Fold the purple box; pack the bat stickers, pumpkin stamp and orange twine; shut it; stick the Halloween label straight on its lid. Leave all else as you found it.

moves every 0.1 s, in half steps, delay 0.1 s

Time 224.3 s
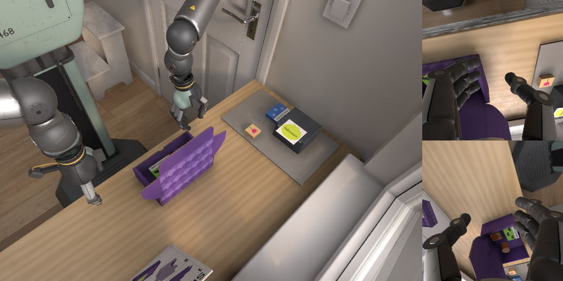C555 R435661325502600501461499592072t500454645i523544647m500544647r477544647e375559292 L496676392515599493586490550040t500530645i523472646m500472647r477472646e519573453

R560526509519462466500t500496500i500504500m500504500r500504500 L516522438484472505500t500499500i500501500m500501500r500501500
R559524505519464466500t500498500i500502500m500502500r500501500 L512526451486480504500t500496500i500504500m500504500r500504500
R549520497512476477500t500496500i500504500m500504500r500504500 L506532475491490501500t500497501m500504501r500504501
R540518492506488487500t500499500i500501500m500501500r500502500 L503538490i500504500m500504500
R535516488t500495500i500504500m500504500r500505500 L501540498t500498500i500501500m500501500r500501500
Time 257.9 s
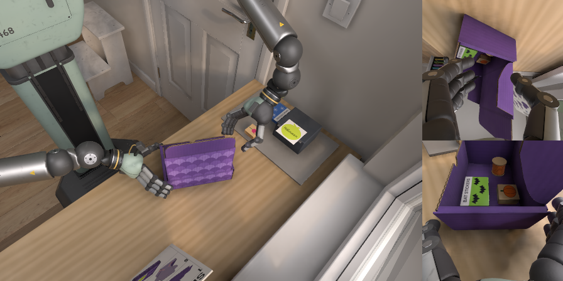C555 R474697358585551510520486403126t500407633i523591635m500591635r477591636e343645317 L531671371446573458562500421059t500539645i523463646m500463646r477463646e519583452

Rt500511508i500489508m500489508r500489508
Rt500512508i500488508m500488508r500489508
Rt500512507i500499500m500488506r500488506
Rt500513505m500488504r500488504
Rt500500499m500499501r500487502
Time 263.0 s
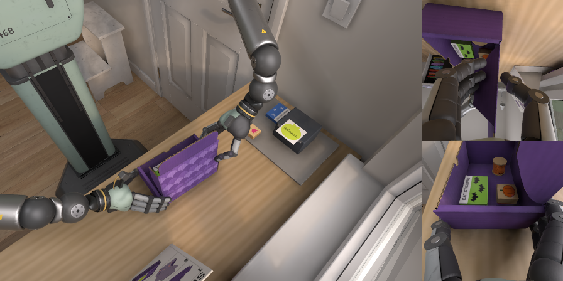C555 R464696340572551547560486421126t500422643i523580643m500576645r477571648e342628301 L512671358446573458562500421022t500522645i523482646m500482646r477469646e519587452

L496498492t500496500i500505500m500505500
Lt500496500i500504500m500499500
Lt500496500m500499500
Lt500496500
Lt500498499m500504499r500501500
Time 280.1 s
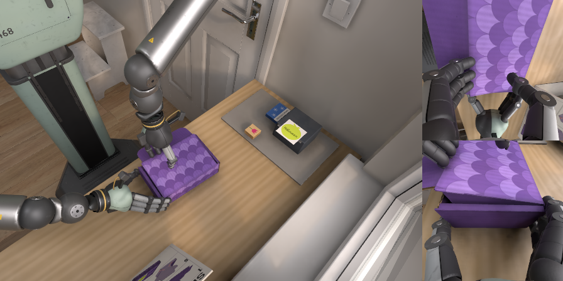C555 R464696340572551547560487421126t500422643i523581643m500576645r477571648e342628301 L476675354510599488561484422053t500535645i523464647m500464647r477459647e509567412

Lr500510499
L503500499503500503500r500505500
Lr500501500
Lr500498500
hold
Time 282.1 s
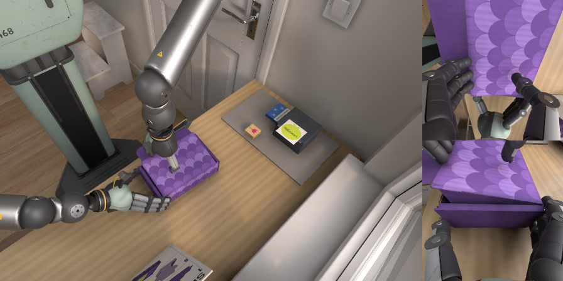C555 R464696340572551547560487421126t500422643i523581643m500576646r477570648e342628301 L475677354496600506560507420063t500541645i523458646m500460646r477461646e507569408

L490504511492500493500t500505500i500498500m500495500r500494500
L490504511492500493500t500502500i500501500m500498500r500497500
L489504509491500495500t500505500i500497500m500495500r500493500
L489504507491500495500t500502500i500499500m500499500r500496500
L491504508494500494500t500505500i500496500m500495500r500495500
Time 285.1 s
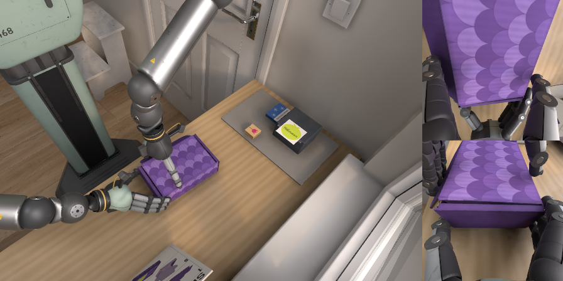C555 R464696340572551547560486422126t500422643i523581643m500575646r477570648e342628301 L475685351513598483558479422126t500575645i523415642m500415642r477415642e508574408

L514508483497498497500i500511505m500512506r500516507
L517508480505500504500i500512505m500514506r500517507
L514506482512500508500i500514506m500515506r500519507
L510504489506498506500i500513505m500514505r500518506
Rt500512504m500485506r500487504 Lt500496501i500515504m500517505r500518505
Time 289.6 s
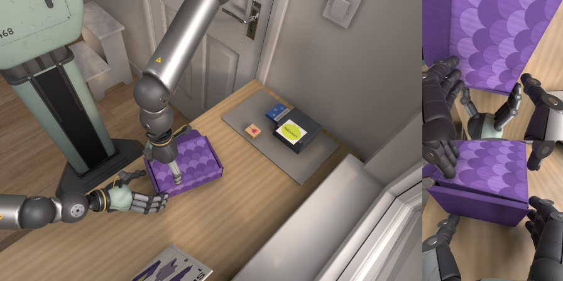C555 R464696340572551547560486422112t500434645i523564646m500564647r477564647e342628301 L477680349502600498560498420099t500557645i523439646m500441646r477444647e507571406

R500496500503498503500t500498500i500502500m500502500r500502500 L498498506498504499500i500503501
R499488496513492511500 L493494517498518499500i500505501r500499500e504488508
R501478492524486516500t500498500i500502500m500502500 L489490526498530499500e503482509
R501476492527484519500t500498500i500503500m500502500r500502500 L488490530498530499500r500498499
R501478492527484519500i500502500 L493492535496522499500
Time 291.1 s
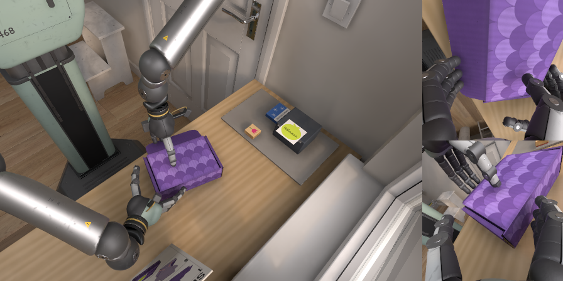C555 R471686339522535591585538465126t500424645i523574646m500574646r477574646e397611311 L476682366508598481540479411099t500559645i523442646m500442646r477442646e515571423

hold
hold
hold
Lr500501500
L497498501
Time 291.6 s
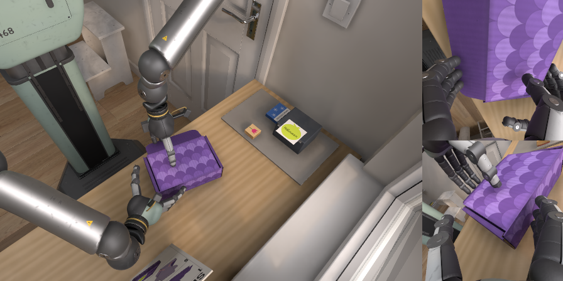C555 R471686339522535591585538465126t500424645i523574646m500574646r477574646e398611311 L475682366508598481540480410099t500559645i523442646m500442646r477442646e514571423

hold
L498498499
L498498499
hold
L498498499498500499500
R495496503 L496504499492498498500
R494496504500498500500 L496512499487498494500
R494496504 L499514496483500493500
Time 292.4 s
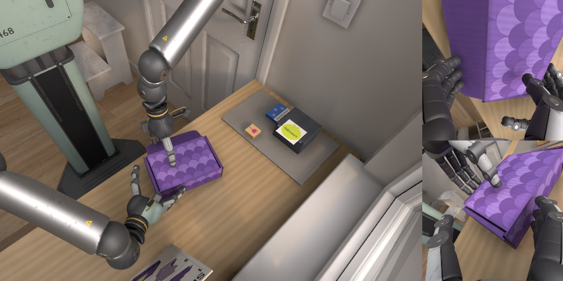C555 R470686339522535591585538465126t500424645i523574646m500574646r477574646e397611311 L475683366510597478540476412099t500559645i523442646m500442646r477442646e515572423

L502512492483500493500r500501501
L504510489487500494500
L505508485491500495500
L508504482493500496500
L509502480i500502501m500501501
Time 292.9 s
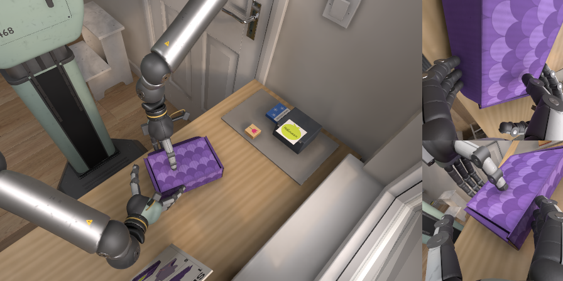C555 R470686339522535591586538465126t500424645i523574646m500574646r477575646e398611311 L477686363515594468538465415100t500559645i523441646m500441646r477441647e515576425

Ri500500501r500498501 L507500479
Rm500498501 L507496479500500500500m500503501e495496490
Ri500498502r500496502 L507492477502500501500i500505501m500504501r500505500e494490485
Ri500497502m500496502r500495502e501502503 L507488477502498501500m500506501e496486486
Ri500495502m500495502r500494502 L506488483502498501500i500507501r500507501
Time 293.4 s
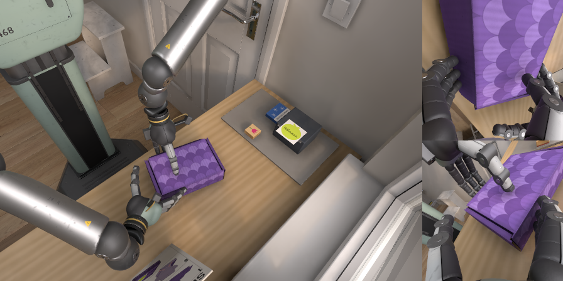C555 R471686339523535591585538464126t500424645i523577646m500578645r477578645e397611311 L478685359514594470538467414102t500559645i523439646m500439646r477439646e515575423

Rm500494503r500492503 L503492490i500508501m500507501r500507501
Ri500494502m500493503r500492503 Li500508501m500508501r500508501
Ri500494502m500492503r500491503 L502496494496500499500i500508501m500508501
Ri500493502m500492503 Li500509501m500508501r500508501
Rm500492503r500491504 Lm500509501r500509501
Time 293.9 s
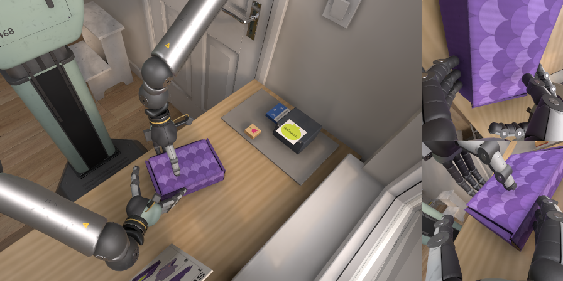C555 R471686338523535591585537464126t500424645i523576646m500576646r477576645e396611310 L479684358513595471539468414101t500559645i523440646m500440646r477440646e514574422

Ri500493503m500492503r500491504
Li500509501m500509501
Ri500493503m500492503r500491504 Lr500509502
Rm500492503r500490504 L499498496i500509502r500509502
Rm500492503r500490503 L496500501492500498500m500509502r500509502
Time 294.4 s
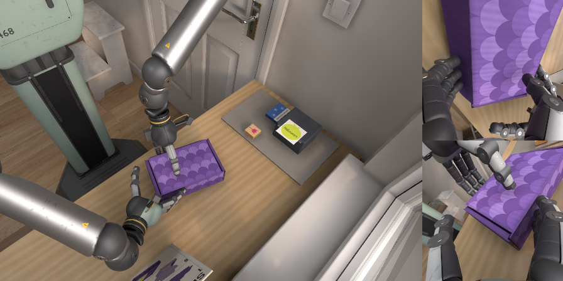C555 R471686338523536590585537463126t500425645i523575646m500575646r477575646e396611310 L479684358513595471539468414100t500559645i523442646m500442646r477441646e514574422

Rm500492503r500490503 L494502506490500497500
Ri500493502m500492503 L492504510490500497500r500508501
L492506510491500495500i500504501m500505501r500506501
L492508510491498495500m500503500r500503500
L492510510489498496500i500501500m500501500
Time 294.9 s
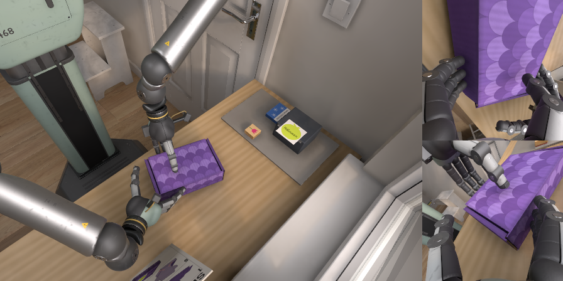C555 R470686338523536591585537463126t500425645i523572647m500572647r477572647e396611310 L477685361515593466538463415094t500559645i523448648m500448648r477448647e515575425

Ri500497501 L494510511487500496500i500499500m500499500r500500501e508526528
Rm500496501r500494502 L494512511485500493500i500498499r500499500e509544537
Ri500498501r500495502 L492514510482500492500i500497499m500498500r500498500e509550545
Ri500499501m500497501 L496512507482500492500i500497499m500498500r500498500e507542544
Rm500498501r500496502 L500506500487500494500i500497500m500497500r500498500e505528531
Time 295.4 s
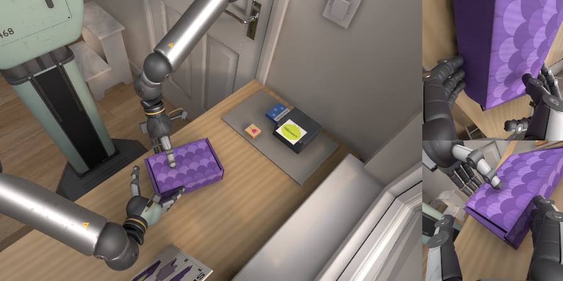C555 R470686338523535591585537464126t500425645i523571647m500571648r477572647e396611310 L476687364519588456536452420096t500559645i523445647m500446647r477445647e517583432

Ri500500501 L502504494
Rm500498500r500496501 Li500498500m500498500r500499500
Ri500499500m500498500r500496501
Ri500500499 Lm500499500r500500501
Rm500499501r500497501 Lr500500501
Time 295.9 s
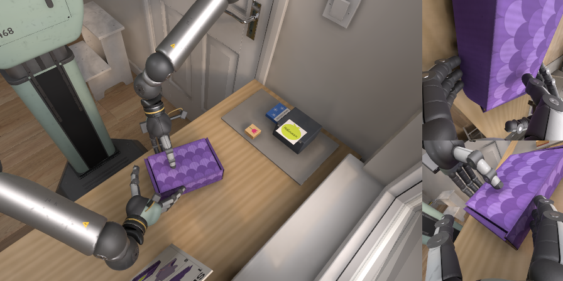C555 R470686339523535591585537464126t500425645i523572648m500572647r477572647e396611310 L476687364520586454535450421099t500559645i523442646m500442647r477443646e518586436

Rm500499501 L499504497493500496500e498520514
Rm500499501r500497501 L496506499489500494500e499532529
L499504497489500494500m500501500
Ri500500501 L503498490m500502500r500503500e502518520
Ri500501500m500500499r500498501 L503498490500500500500i500501500e498512506
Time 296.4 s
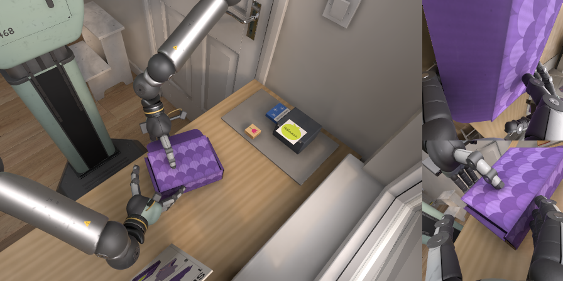C555 R470686339522535591585538465126t500425645i523573647m500573647r477572647e397611310 L476688364523583449534445424100t500559645i523441646m500442647r477441647e518590439

Rm500501500 L504496487
Rr500498501 L503494484504500501500
Ri500499500m500499501r500498501 L505492485505500504500
L505490485507498504500
Ri500497501 L505488485510498503500
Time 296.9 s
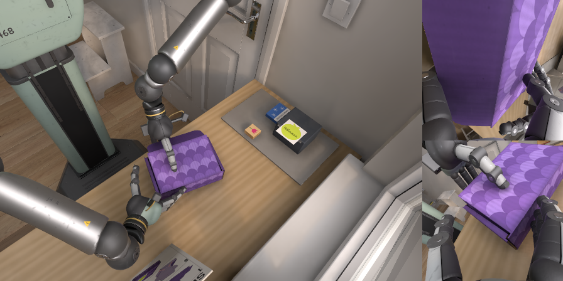C555 R470686339522535591585538465126t500425645i523576646m500575646r477574647e397611310 L477687361521585452535447422100t500560645i523442646m500442646r477442646e518590439

L504488487510500503500t500499501m500501501r500502501
Ri500496502m500497501 Lr500503501
L501496496m500502501
Ri500495502m500496501 Li500501501
Lt500498500
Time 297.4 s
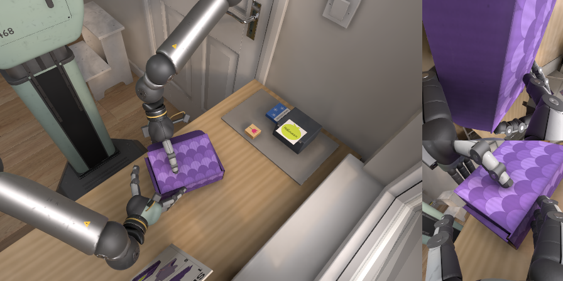C555 R470686339522535591585538464126t500424645i523576646m500575646r477574647e397611310 L478685359520587456536451420101t500560645i523442646m500442647r477442647e517587435

Ri500494502 Li500501500
Lt500498500i500501500m500502500r500503500
Rm500496501 Lt500497500r500502500
Lt500494501i500502500m500503500r500503500
L500494500
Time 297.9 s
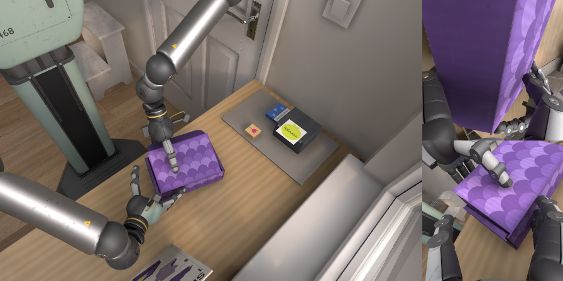C555 R470686339522535591585538464126t500424645i523575646m500574646r477574647e397611310 L478685359520587455536451420099t500559645i523443647m500443647r477443646e517587435

Ri500494502 L497482503504500501500t500496501m500501501r500502501
L497474503508500502500t500498500i500500501r500501500
Ri500495502r500498500 L497470501508500502500i500499500m500499500r500500501
Rm500498502 L499468497508498502500t500503499r500499500
Ri500496502 L502468494508498502500
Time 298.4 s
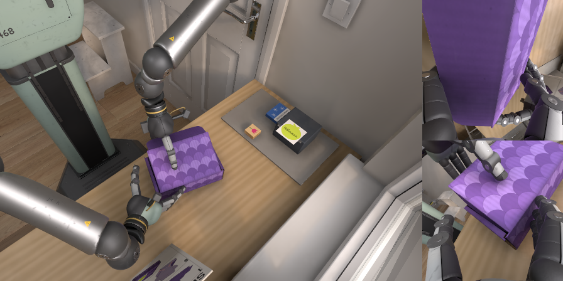C555 R470686339522535591585538465126t500424645i523573647m500573646r477573647e397611310 L478680360518589459536455418096t500556645i523443647m500443647r477443647e517584434

Rr500499500 L503474490506500502500i500499500
Rm500498501
Rr500500501 Lt500501500
R497498501500500500500 L497498501
Ri500497501 Lm500501500
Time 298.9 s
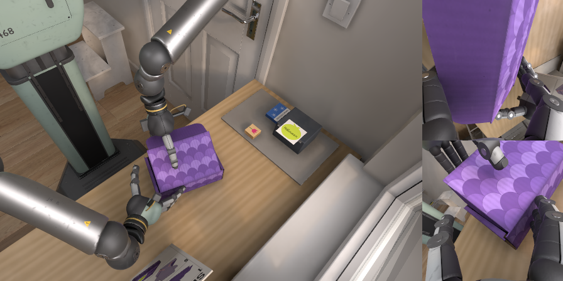C555 R470686339522535591585538465126t500424645i523573647m500573647r477573647e397611310 L478676359517591462537458417099t500559645i523442647m500442646r477441646e517580431

Rm500499500r500501500 Li500501500r500502501
hold
Lm500501500
Ri500498501
Rm500500499 Lr500502500
R496498505 L501498496
L503498490r500502500
R496498507i500498500 L506496487502500501500
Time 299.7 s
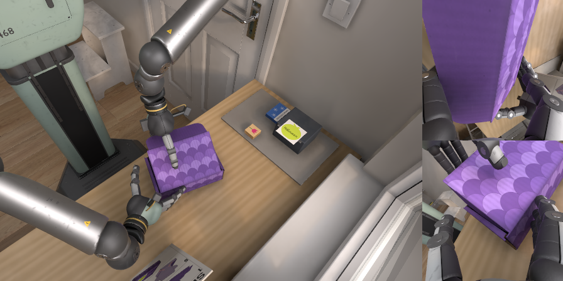C555 R470686339522535591585538464126t500424645i523574647m500574646r477574647e397611310 L478676359517591462537458417099t500559645i523442647m500443646r477442646e517580431

R495498509m500500501 L506496487
Rr500499500 L507496483502500501500r500502501
L509498478
Ri500495502m500497501 L511498474
L511498472500500500500m500501501
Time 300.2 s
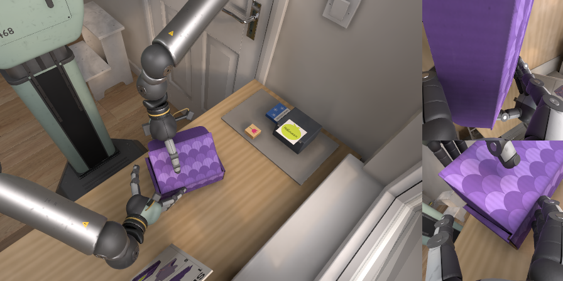C555 R470686339523535591585538464126t500424645i523577645m500577646r477576646e396611310 L480676355516592464537461416101t500559645i523442646m500441646r477441646e517579429

Ri500492504m500495502r500496501 L514498471m500503501r500505501
Rm500494503 L514498471r500507501
R493498515504496501500i500489505m500492504r500493502 L514500471i500506501m500507502r500510501
Ri500486505m500490504r500491503 L514500471i500509501m500509502r500512502
Ri500484506m500487505r500489504 L512500468i500511502m500512503r500514502
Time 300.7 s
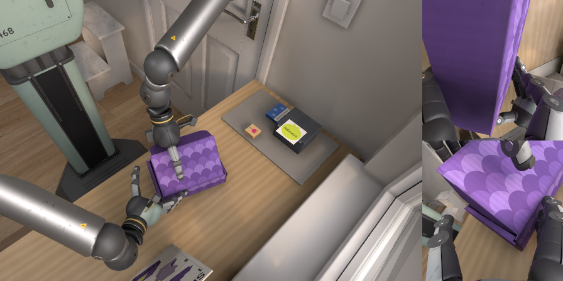C555 R471686338524536590585537462126t500424645i523580644m500580644r477579644e395611309 L483676350515593466537462415105t500559645i523437645m500437646r477437645e516579427

Ri500486505m500490504r500492503 L510502476m500509501r500510501
Rm500493502r500499501 L505498485i500500501m500505501r500506501
Rr500502500 Li500497500r500503501
Ri500494502m500497501r500504499 L498498499m500501500r500501501
Rm500499500 Lm500499500r500499501
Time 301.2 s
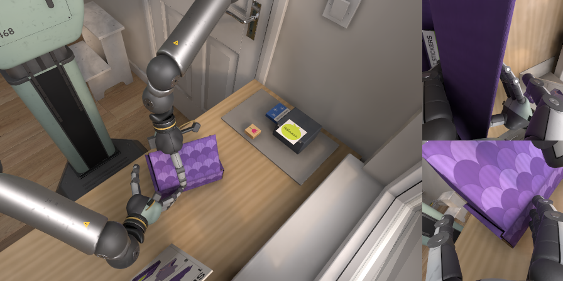C555 R470686340523535591585538464126t500424645i523570648m500569648r477572647e396611310 L485676345516592464537461416095t500560645i523444647m500447648r477448647e515579425

Ri500496501m500501500 Lm500498500
Ri500497501 Lm500497499r500499500
Ri500498501m500502500 L494498513m500497499r500499500
Ri500498500m500502499 L486498529m500497499r500498500
Ri500499500m500503499 L481498538
Ri500499500 L481498540r500499500e504494514
